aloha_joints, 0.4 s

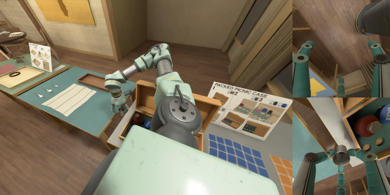R joints 100 72 -122 120 -123 82 85, 374 -384 935, 0 -1 -100, -50 87 -1, 36, tips 0 -26 146, 23 13 146, -22 12 147. L joints 109 29 65 110 27 121 84, 123 598 1196, 0 0 -100, 0 -100 0, 142, tips 0 82 147, 71 -41 147, -71 -41 147. Torso joints 444. Base. Head -67 46. Camera 57 -74 1481, 27 -64 -72, -92 -39 0
[1.911, 0.502, 1.131, 1.925, 0.467, 2.119, 1.465, 1.00, 0.000, 0.082, 0.147, 0.071, -0.041, 0.147, -0.071, -0.041, 0.147, 1.739, 1.258, -2.122, 2.093, -2.145, 1.434, 1.486, 0.25, 0.000, -0.026, 0.146, 0.023, 0.013, 0.146, -0.022, 0.012, 0.147, 0.444, 0.000, 0.000, 0.000, -1.166, 0.799]

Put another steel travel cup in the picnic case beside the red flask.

[1.911, 0.501, 1.130, 1.925, 0.466, 2.119, 1.466, 1.00, 0.000, 0.082, 0.147, 0.071, -0.041, 0.147, -0.071, -0.041, 0.147, 1.688, 1.223, -2.160, 2.456, -2.356, 1.476, 1.797, 0.15, 0.000, -0.016, 0.142, 0.010, 0.006, 0.141, -0.009, 0.004, 0.141, 0.444, 0.000, 0.000, 0.000, -1.164, 0.798]
